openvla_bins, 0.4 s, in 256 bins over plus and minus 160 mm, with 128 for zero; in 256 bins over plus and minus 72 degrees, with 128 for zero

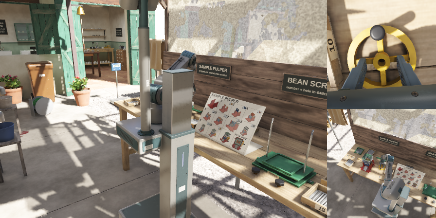R 176 46 1885, -18 97 19, -57 -26 78, 50. Base. Camera 652, 0 -95 -31

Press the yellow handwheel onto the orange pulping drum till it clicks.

128 130 129 128 128 128 23 128 128 128
